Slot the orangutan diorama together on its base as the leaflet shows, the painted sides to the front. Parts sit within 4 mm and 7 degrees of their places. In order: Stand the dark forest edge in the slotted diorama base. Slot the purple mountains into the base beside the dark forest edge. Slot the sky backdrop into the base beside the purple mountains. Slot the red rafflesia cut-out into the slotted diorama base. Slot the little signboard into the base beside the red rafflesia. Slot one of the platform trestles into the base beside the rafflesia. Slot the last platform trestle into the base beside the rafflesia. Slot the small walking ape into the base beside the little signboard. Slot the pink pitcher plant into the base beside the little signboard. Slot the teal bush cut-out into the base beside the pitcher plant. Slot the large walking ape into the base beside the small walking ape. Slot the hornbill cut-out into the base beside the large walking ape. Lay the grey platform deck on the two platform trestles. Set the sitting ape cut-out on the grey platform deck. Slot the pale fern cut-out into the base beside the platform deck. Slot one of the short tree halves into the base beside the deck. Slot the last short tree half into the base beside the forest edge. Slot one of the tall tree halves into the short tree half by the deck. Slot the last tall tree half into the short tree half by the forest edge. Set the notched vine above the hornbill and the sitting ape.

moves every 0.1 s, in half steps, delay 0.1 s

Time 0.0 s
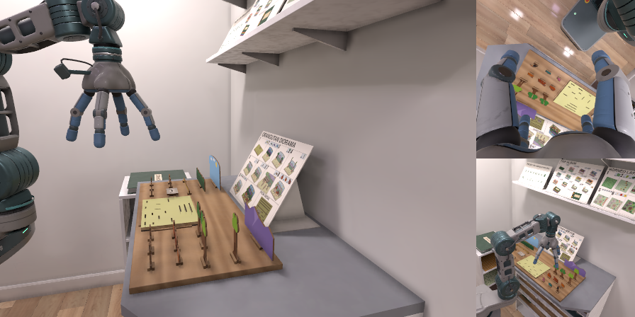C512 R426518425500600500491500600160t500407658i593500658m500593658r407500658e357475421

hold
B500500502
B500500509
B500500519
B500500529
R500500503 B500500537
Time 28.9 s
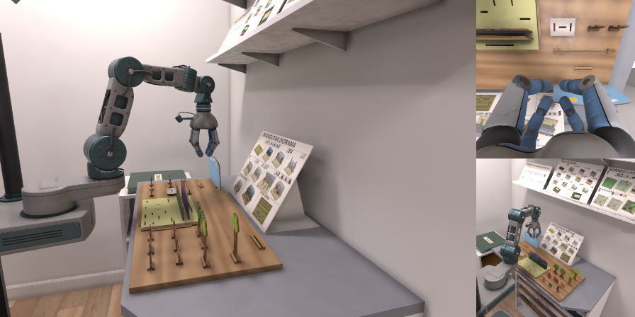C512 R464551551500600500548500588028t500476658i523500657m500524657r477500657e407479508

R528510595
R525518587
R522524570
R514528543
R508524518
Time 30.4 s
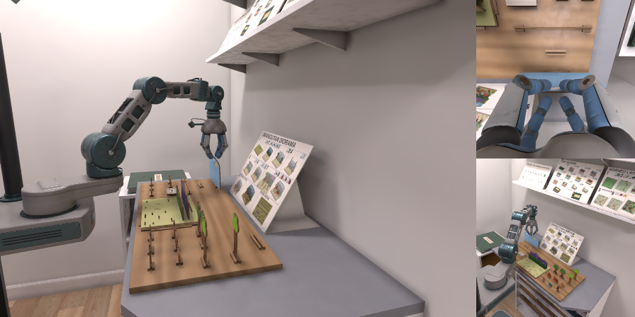C512 R471560577500600500548500588028t500476658i523500657m500524657r477500657e418492527

R503516500
R504506501
hold
hold
Rt500505500i495500500m500496500r505500500
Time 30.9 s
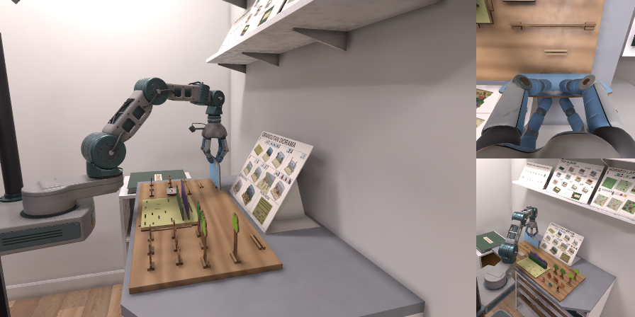C512 R471564577500600500548500588028t500476658i523500657m500524657r477500657e419493528

hold
Rt500505500i495500500m500496500r505500500
Rt500506500i495500500m500496500r505500500
Rt500505500i495500500m500496500r505500500
Rt500506500i495500500m500496500r505500500
Rt500506500i495500500m500495500r505500500
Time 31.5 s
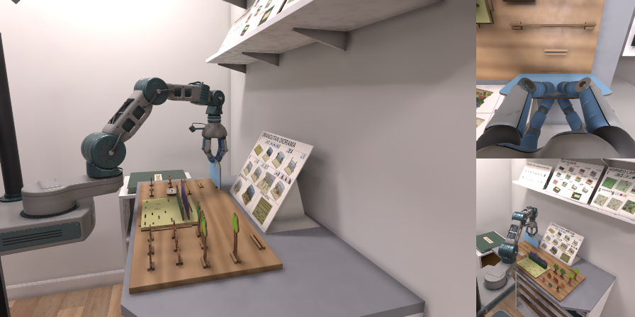C512 R471564577500600500548500588016t500483658i517500658m500519657r483500658e419492528

Rt500501500i495500500r501500500
Rt500502499i498500499m500499500r502500499
Rt500509495i488500493m500489494r513500493
Rt500517491i478500486m500479487r524500486
Rt500521487i471500480m500472481r531500479
hold
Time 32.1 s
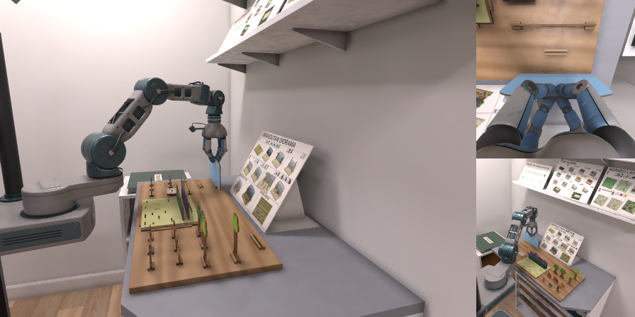C512 R471564577500600500548500588006t500488657i512500657m500514657r487500657e419493528

Rm500474483r529500480
Ri473500482
Rr528500481
hold
R500496500
R499482499
R498466493
R495454470
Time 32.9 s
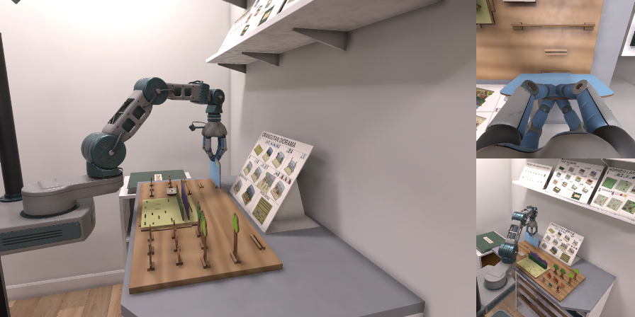C512 R471562577500600500548500588005t500489657i511500657m500513656r487500657e419492528

R488448442
R484450416
R479458400
R479468392
R479474389
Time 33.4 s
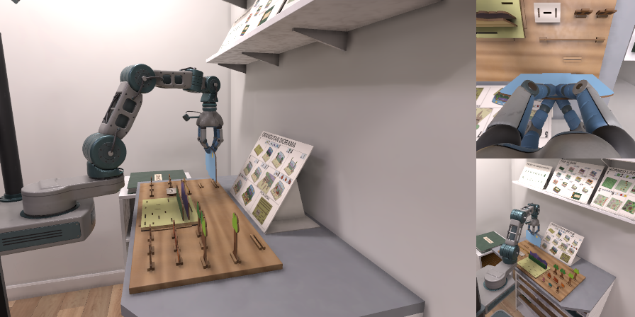C512 R467550558501600500548499588005t500489657i511500657m500513656r487500657e412483515

R477480387
R477484387
R477488387
R478492386
R477498385e452494446
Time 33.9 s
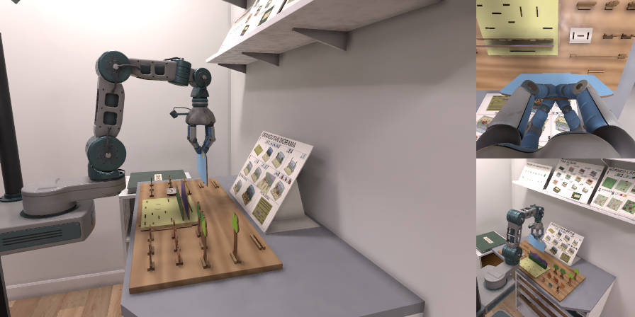C512 R462546529501600500548499588005t500489657i511500657m500513656r487500657e400475495

R477504387e453498453
R479514397
R483524410
R488530437t500518489i474499482m499475484
R493528466i474499482m499475484
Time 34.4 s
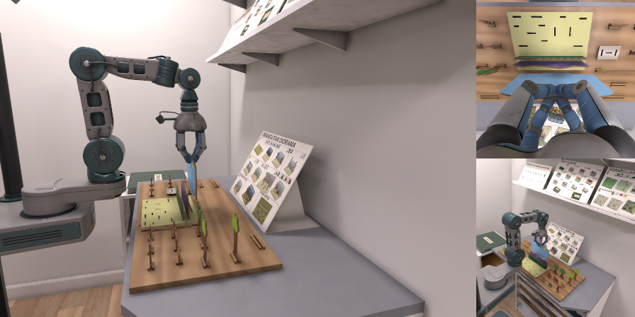C512 R457549502500600500548499588005t500489657i511500657m500513656r487500657e388475482

R497518489i474499482m499475484
Ri474499482m499475484
Ri474499482m499475484
Ri474499482m499475484r529499480
R500500500
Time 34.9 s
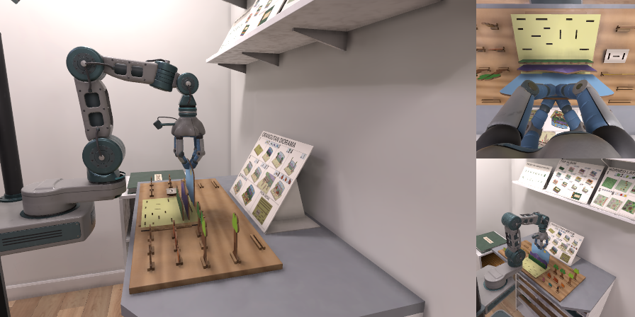C512 R456552499500600500548500588005t500489657i511500657m500513656r487500657e387475480

R500504500
R500508500
R500510500
R499512499
R499512499i474499482m499475484r529499480
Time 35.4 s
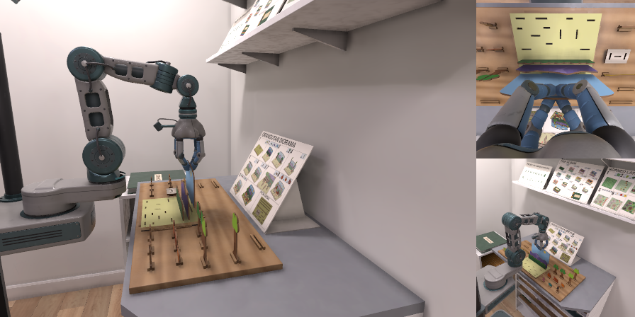C512 R456554499500600500548500588005t500489657i511500657m500513656r487500657e388475481

R501510499499500499500i474499482m499475484r529499480
R501510499i474499482m499475484r529499480
R499512499i474499482m499475484r529499480
R499512499i474499482m499475484r529499480
R500510500i474499482m499475484r529499480
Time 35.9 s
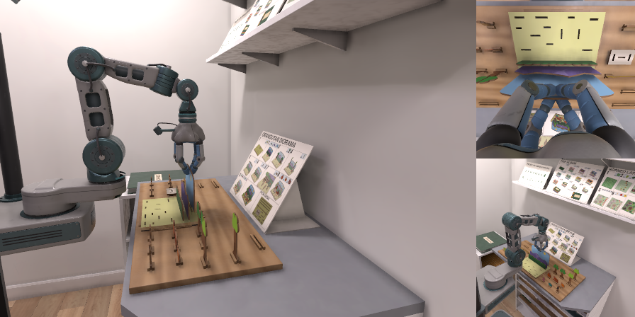C512 R456557499500600499548501588005t500489657i511500657m500513656r487500657e388475481

R500510500i474499482m499475484r529499480
R500512500i474499482m499475484r529499480
R500512500i474499482m498475484r529499480
R500512500i474499482m498475484r529499480
R500510500i474499482m498475484r529499480
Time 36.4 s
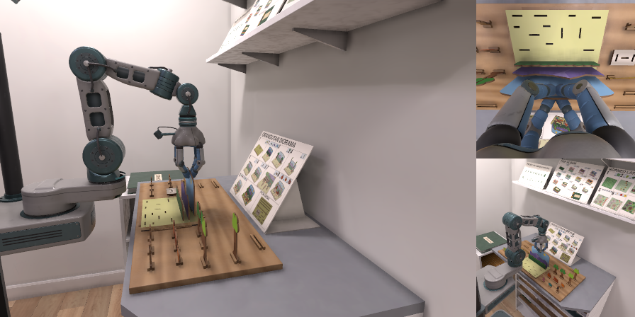C512 R456560499501600499548500588005t500489657i511500657m500513656r487500657e389475481

R500510500i474499482m498475484r529499480
R500512500i474498482m498475484r529498480
R500510500i474498482m498475484r529498480
Ri474498482m498475484r529498480
R500500500i474498482m498475484r529498480
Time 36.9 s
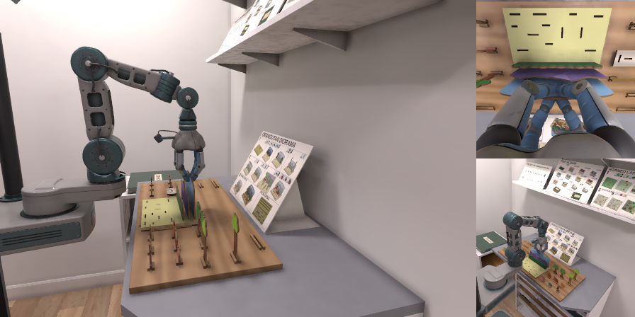C512 R456563499501600499548501588005t500489657i511500657m500513656r488500657e390475481

Ri474498482m498475484r529498480
Ri474498482m498475484r529498480
Rt500511493i483499490m499485491r518499489
R500500500499500501500t500502499i497500499m500497499r503500499
Rt500498500i502500500m500502500r498500500
Rt500497500i504500500m500504500r496500500
Rt500494500i506500500m500506500r495500500
Rt500493500i507500500m500507501r494500500
